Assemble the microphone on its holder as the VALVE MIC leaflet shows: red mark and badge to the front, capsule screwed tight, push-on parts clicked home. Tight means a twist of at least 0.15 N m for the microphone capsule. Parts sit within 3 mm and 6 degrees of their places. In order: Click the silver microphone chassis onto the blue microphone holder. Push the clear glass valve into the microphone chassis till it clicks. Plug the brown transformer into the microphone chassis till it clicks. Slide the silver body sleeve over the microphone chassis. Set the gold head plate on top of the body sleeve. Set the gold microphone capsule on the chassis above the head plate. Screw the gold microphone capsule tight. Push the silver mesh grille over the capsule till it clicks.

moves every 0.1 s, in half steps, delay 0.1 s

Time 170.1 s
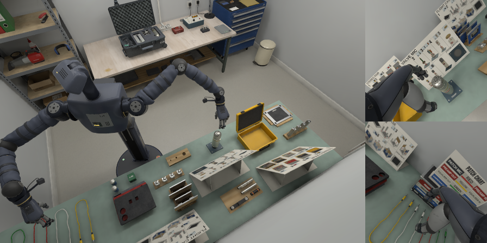C555 R320756288500600500558500418071t515504625i523589626m507590626r490540566l479539559e253718367 L557763437499600499471500596071t515496625i524411625m506410625r490460566l479461560e490669467

L499468571
L499476554
L501488529
L501496507
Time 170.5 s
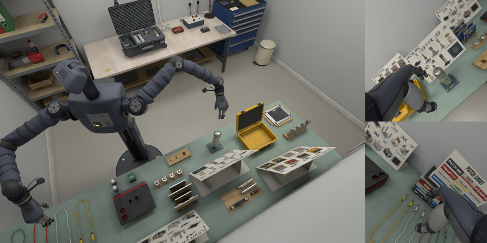C555 R320756288500600500558500418071t515504625i523589626m507590626r490540566l479539559e253718367 L557757449499600499471500596071t515496625i524411625m506410625r490460566l479461560e487669470

L500500500
hold
hold
hold
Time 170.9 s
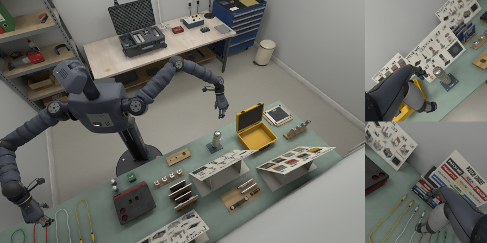C555 R320756288500600500558500418071t515504625i523589626m507590626r490540566l479539559e253718367 L557757449499600499471500596071t515496625i524411625m506410625r490460566l479461560e487669470

hold
hold
hold
hold
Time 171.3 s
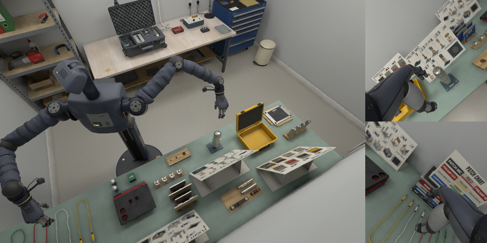C555 R320756288500600500558500418071t515504625i523589626m507590626r490540566l479539559e253718367 L557757449499600500471500596071t515496625i524411625m506410625r490460566l479461560e487669470

hold
hold
hold
hold
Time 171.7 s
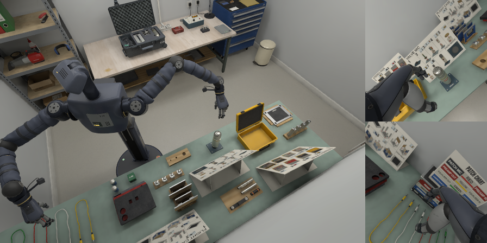C555 R320756288500600500558500418071t515504625i523589626m507590626r490540566l479539559e253718367 L557757449499600500471500596071t515496625i524411625m506410625r490460566l479461560e487669470

done
